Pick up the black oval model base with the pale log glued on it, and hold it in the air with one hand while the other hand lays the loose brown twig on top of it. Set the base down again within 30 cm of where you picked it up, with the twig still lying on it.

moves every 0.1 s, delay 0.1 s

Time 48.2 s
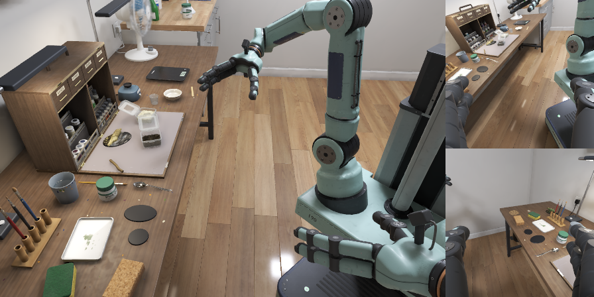C538 R502619479453527416413503550152t500408677i515590678m485590678e582561473 L554621341461544581592511538152t500592677i515409678m485409678e655570329

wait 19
R497501501502500499500t500504500i500497500m500497500 Lt500496500i500504500m500504500
R493503502504501498500t500507500i500493500m500493500 Lt500493500i500508500m500508500
R487506503507501495500t500510500i500490500m500490500 Lt500490500i500510500m500510500
R481508505510502493500t500510500i500490500m500490500 Lt500490500i500510500m500510500
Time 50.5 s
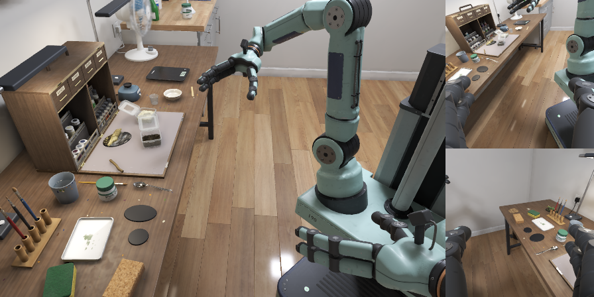C538 R500620480453531417414503550148t500414677i515585679m485585679e581562473 L554621341461544581592511538148t500586677i515416678m485416678e655570329

R476510507512502492500t500509499i500490499m500490499 Lt500491500i500510500m500510500
R473512507513503491500t500507499i500490499m500490499 Lt500493500i500510500m500510500
R472512507514503491500t500506500i500490500m500490500 Lt500494500i500510500m500510500
R472512506515503491500t500506500i500490500m500490500 Lt500494500i500511500m500511500
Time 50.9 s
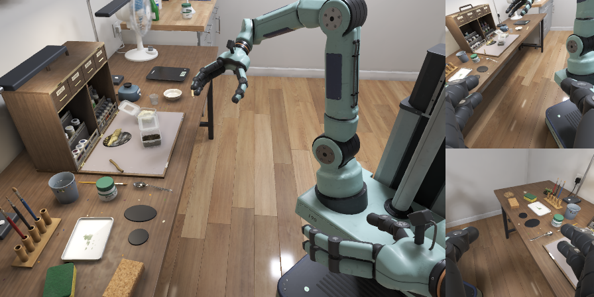C538 R488626483457553427416505553121t500426676i515570678m485570678e577562473 L554621341461544581592511538122t500574677i515430678m485430678e655570329

R472513505515505491500t500507500i500489500m500489500 Lt500493500i500511500m500511500
R471514504514507491500t500508500i500488500m500488500 Lt500493500i500511500m500511500
R471514502513509491500t500508500i500488500m500488500 Lt500492500i500511500m500511500
R471515500511511492500t500508500i500488500m500488500 Lt500492500i500511500m500511500
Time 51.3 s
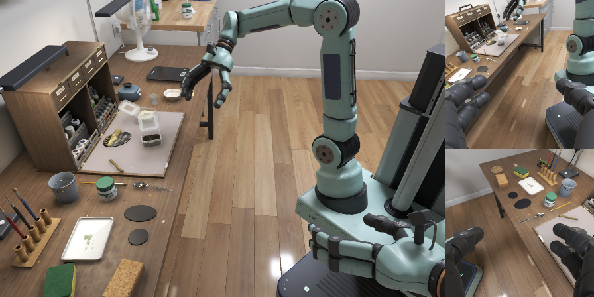C538 R477632485460570441420505560102t500434677i515558678m485558678e573563474 L554621341461544581592511538103t500567677i515442678m485442678e655570329

R471514497510513493500t500508500i500489497m500489497 Lt500491500i500511498m500511498
R472514496509515494500t500509500i500489492m500489492 Lt500491499i500512492m500512492
R474514495508515495500t500509500i500489487m500489487 Lt500491500i500512488m500512488
R477514495507515495500t500509500i500489485m500489485e494500495 Lt500491500i500511485m500511485
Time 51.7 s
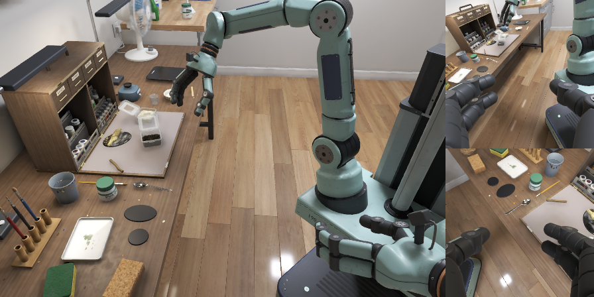C538 R465638485459581459433504574076t500444677i515543673m485543673e571563475 L554621341461544581592511538077t500556677i515457673m485457673e655570329

R478512494506514496500t500510496i500490490m500490490e493501495 Lt500491496i500510489m500510489
R479512494506514497500t500510490i500490495m500490495 Lt500490491i500503494m500503494
R480511494505514497500t500511486i500490499m500490499 Lt500489486i500503498m500503498
R482510494504513498500t500510486i500494500m500494500 Lt500490486
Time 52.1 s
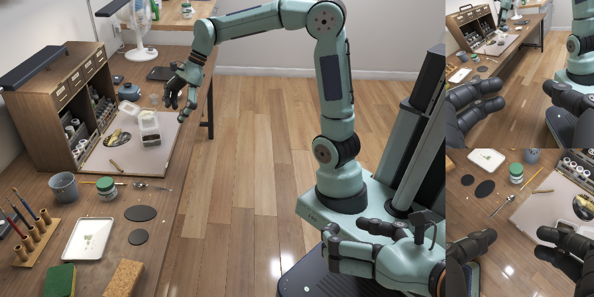C538 R454644482457587476452501588047t500459668i515528660m485528660e567564475 L554621341461544581592511538052t500542668i515467660m485467660e655570329

R483509494504513498500t500510491i500495500m500495500 Lt500490491
R484509494504512498500t500508496i500496500m500496500 Lt500494501i500505499m500504499
R485508494503511499500t500507499 Lt500504504i500501500m500501500
R486508494503511499500t500506500 Lt500502498
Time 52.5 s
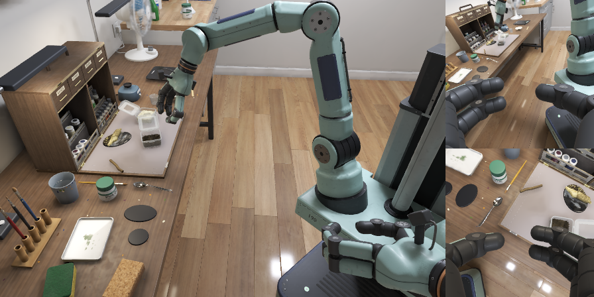C538 R448648480457589487466498594031t500469658i515523660m485523660e563566478 L554621341461544581592511538040t500533662i515471660m485470660e655570329

R487507494503511499500t500506500 Lt500499496
R487507495502511499500t500502499i500499499m500499499 Li500502499m500502499
R487507495502510500500t500504498i500496498m500496498 Lt500492497i500507497m500507497
R487508494502510500500t500502500i500499500m500499500 Lt500500499i500499500m500499500
